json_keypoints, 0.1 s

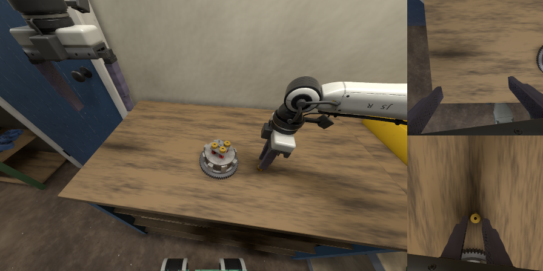R 418 -211 49, 0 0 -100, -95 30 0, 28. L 463 269 252, 0 0 -100, 0 -100 0, 128. Base. Head 0 46. Camera 151 0 456, 70 0 -72, 0 -100 0
{"right": {"points": [417.5, -211.0, 169.5, 440.9, -217.9, 49.5, 394.7, -203.5, 49.4]}, "left": {"points": [462.9, 269.4, 371.9, 463.0, 195.3, 251.9, 462.9, 343.3, 251.9]}, "base": [0.0, 0.0, 0.000], "head": [-0.001, 0.799]}

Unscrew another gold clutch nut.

{"right": {"points": [418.7, -200.9, 218.4, 439.5, -212.5, 98.4, 396.3, -190.7, 98.5]}, "left": {"points": [463.0, 269.3, 371.7, 463.1, 195.3, 251.8, 463.0, 343.3, 251.7]}, "base": [-0.1, 0.0, 0.000], "head": [-0.001, 0.796]}
